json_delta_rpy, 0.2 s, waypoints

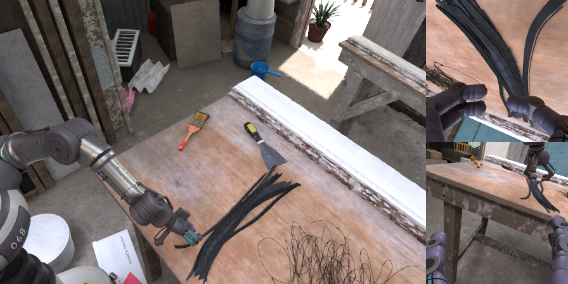R 262 -126 911, 48 86 -15, 85 -42 32, 83, tips 0 -50 96, 8 49 97, -8 49 97. L 515 66 914, 65 5 -76, -45 83 -33, 14, tips 0 13 84, 8 -13 85, -8 -13 85. Camera 536 -302 1686, 0 66 -75, 100 6 6

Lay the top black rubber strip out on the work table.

{"right": {"position": {"x": -0.2, "y": 0.1, "z": 0.1}}, "left": {"position": {"x": 5.4, "y": -0.4, "z": -0.3}, "rotation": {"roll": 1.3, "pitch": -0.1, "yaw": -0.5}, "thumb": {"thumb_x": 0.0, "thumb_y": 0.6, "thumb_z": -0.1}, "index": {"index_x": 0.0, "index_y": 0.4, "index_z": 0.3}, "middle": {"middle_x": 0.0, "middle_y": 0.4, "middle_z": 0.3}}}
